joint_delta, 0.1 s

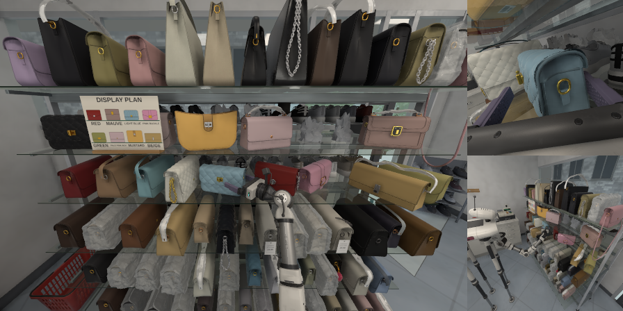R joints 33 50 -20 89 -91 64 -40, 905 -10 1181, 61 79 7, 79 -61 0, 110. Torso joints 659. Base. Head 0 17. Camera 263 0 1496, 96 0 -29, 0 -100 0

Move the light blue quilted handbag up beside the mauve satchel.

R506468484574472491547500 B500500500
